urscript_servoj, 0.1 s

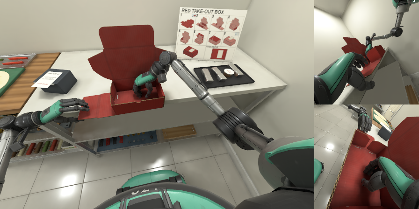R joints 48 19 -35 89 65 -84 -34, 506 -23 16, -8 3 -100, 26 97 1, 18, tips 16 31 123, 21 64 125, 4 65 124, -12 68 121, -27 70 109. L joints 11 34 9 81 121 -88 -88, 446 255 8, 18 -76 -62, -16 60 -79, 60, tips 15 -9 124, 21 -84 125, 4 -84 125, -12 -85 121, -28 -87 109. Torso joints 245. Base. Head -11 46. Camera 130 -14 429, 59 -13 -79, -18 -98 2
servoj([0.8291, 0.3390, -0.6125, 1.5619, 1.1402, -1.4742, -0.5897]) # right
rq_move(207) # right
set_thumb([0.016, 0.031, 0.123]) # right
set_index([0.021, 0.064, 0.125]) # right
set_middle([0.004, 0.065, 0.124]) # right
set_ring([-0.012, 0.068, 0.121]) # right
set_little([-0.027, 0.070, 0.109]) # right
servoj([0.1912, 0.5865, 0.1493, 1.4196, 2.1129, -1.5345, -1.5359]) # left
rq_move(96) # left
set_thumb([0.015, -0.009, 0.124]) # left
set_index([0.021, -0.084, 0.125]) # left
set_middle([0.004, -0.084, 0.125]) # left
set_ring([-0.012, -0.085, 0.121]) # left
set_little([-0.028, -0.087, 0.109]) # left
set_torso([0.245])
set_base([0.000, 0.000, 0.0000])
set_head([-0.1852, 0.7967])

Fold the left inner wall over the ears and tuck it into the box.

servoj([0.8257, 0.3395, -0.6166, 1.5453, 1.1362, -1.4731, -0.5975]) # right
rq_move(191) # right
set_thumb([0.015, 0.028, 0.124]) # right
set_index([0.021, 0.065, 0.125]) # right
set_middle([0.004, 0.066, 0.125]) # right
servoj([0.1962, 0.5788, 0.1369, 1.4575, 2.0979, -1.5029, -1.5033]) # left
rq_move(95) # left
set_index([0.021, -0.084, 0.126]) # left
set_base([0.000, 0.000, -0.0001])
set_head([-0.1875, 0.7973])
